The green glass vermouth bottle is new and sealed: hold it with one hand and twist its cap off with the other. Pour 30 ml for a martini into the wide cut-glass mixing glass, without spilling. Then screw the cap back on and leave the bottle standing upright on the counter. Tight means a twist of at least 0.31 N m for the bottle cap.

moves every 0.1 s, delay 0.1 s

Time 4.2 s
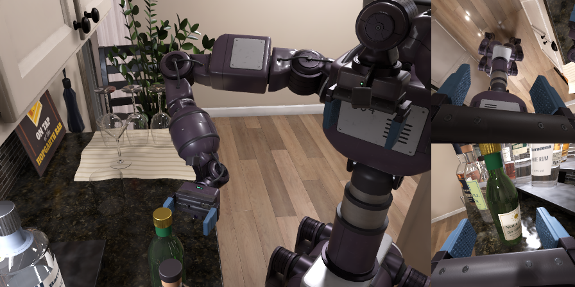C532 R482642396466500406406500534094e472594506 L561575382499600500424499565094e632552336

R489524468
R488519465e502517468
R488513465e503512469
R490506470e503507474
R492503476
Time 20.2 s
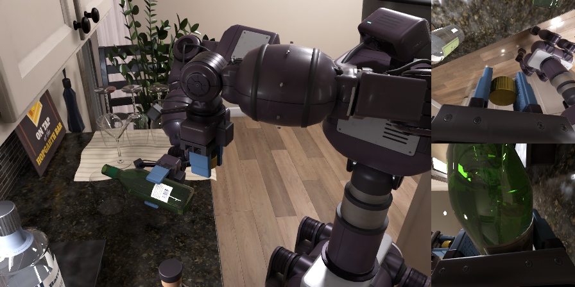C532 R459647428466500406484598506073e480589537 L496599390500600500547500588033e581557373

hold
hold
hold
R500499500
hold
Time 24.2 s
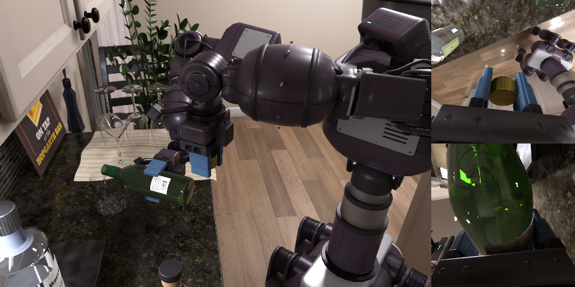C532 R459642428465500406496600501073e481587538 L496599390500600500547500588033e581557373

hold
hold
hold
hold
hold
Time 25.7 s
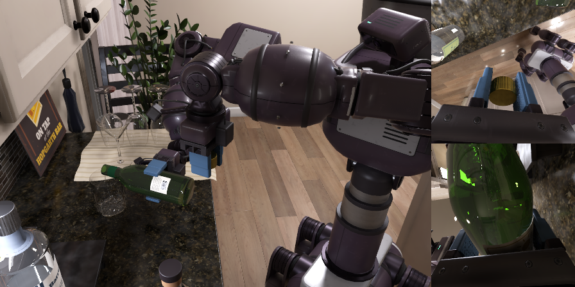C532 R459642428465500406496600501073e481587538 L496599390500600500547500588033e581557373

hold
hold
hold
hold
hold
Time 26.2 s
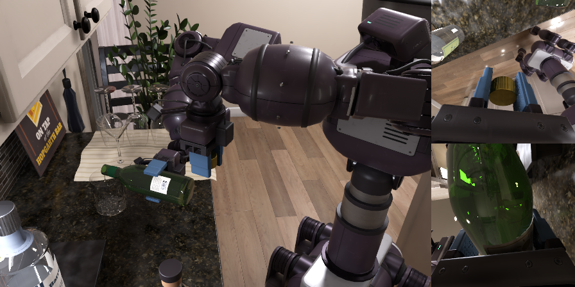C532 R459642428465500406496600501073e481587538 L496599390500600500547500588033e581557373

hold
hold
hold
hold
hold
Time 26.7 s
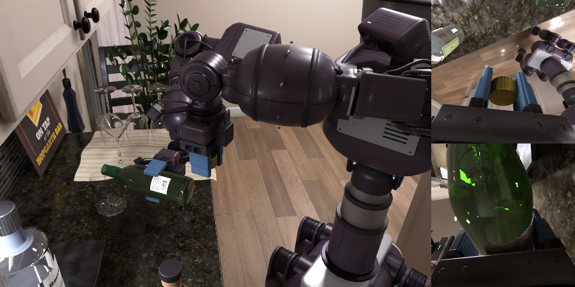C532 R459642428465500406496600501073e481587538 L496599390500600500547500588033e581557373

hold
hold
hold
hold
hold
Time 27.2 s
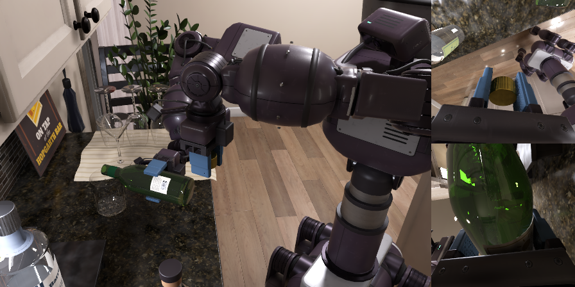C532 R459642428465500406496600501073e481587538 L496599390500600500547500588033e581557373

hold
hold
hold
hold
hold
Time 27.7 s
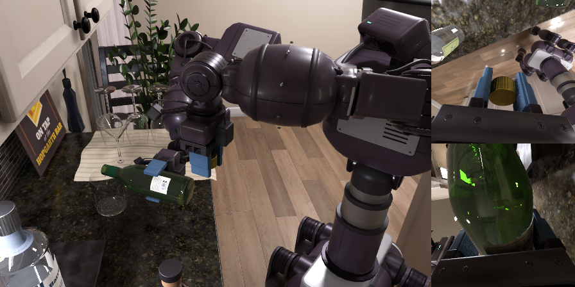C532 R459642428465500406496600501073e481587538 L496599390500600500547500588033e581557373

hold
hold
hold
hold
hold
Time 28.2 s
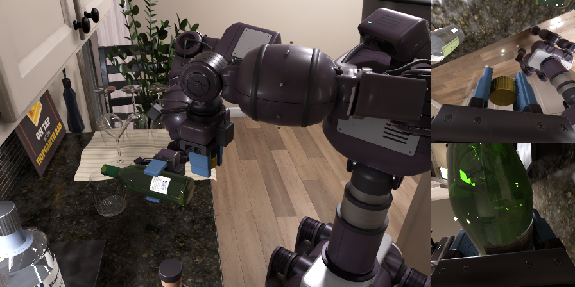C532 R459642428465500406496600501073e481587538 L496599390500600500547500588033e581557373

hold
hold
hold
hold
hold
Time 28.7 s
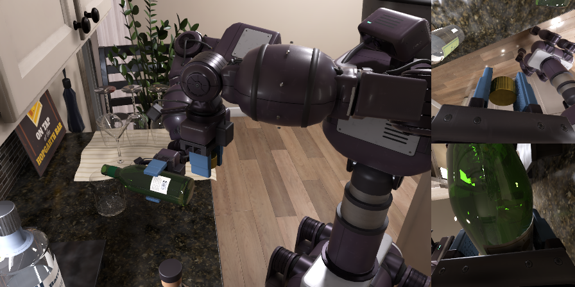C532 R459642428465500406496600501073e481587538 L496599390500600500547500588033e581557373

hold
hold
hold
hold
hold
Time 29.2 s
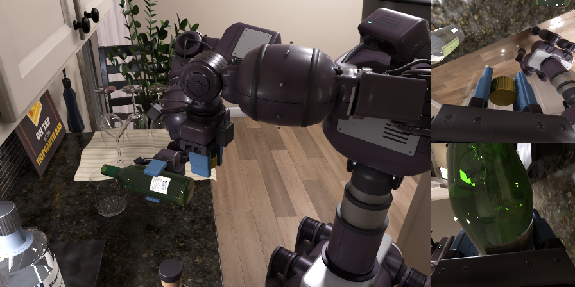C532 R459642428465500406496600501073e481587538 L496599390500600500547500588033e581557373

R501499500
R501501500501500501500
R501503500501500503500
R500507500502500506500
R500510500502500508500
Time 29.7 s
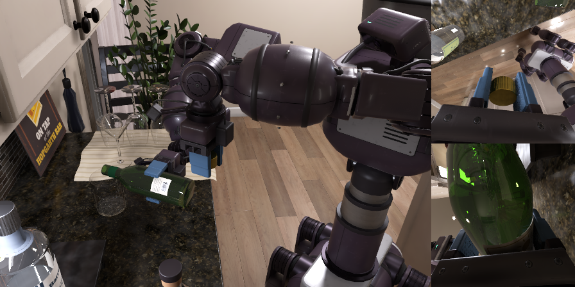C532 R459643428465500406493600503073e481587538 L496599390500600500547500588033e581557373

R500509501502500507500
R500506501502500505500
hold
hold
hold
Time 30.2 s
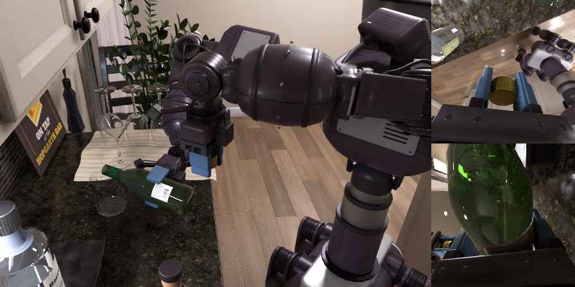C532 R459647428466500406484598506073e480590537 L496599390500600500547500588033e581557373

hold
hold
hold
hold
hold
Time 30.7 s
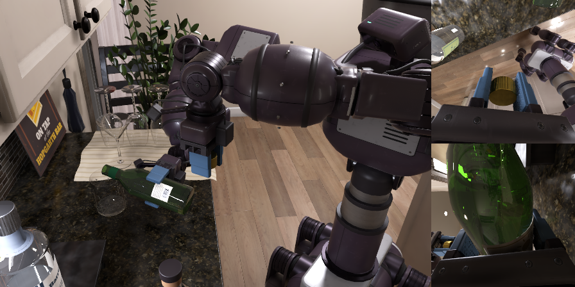C532 R459647428466500406484598506073e480589537 L496599390500600500547500588033e581557373

hold
hold
hold
hold
hold
